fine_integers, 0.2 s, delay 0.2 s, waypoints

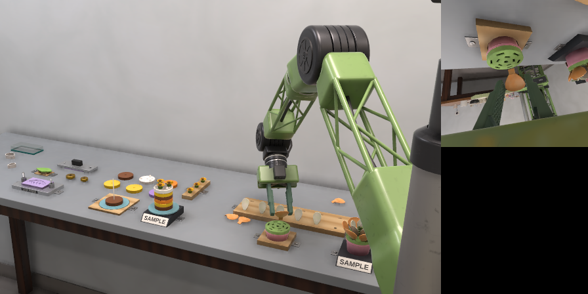R 794 53 85, -73 6 -68, -10 -100 1, 38. Base. Camera -390 433 695, 93 -16 -32, -17 -99 2
79377,5344,8543,-28519,1475,12458,3825,0,0,0

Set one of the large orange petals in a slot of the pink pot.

76901,6094,7310,-27922,539,13921,3797,-33,-30,-1
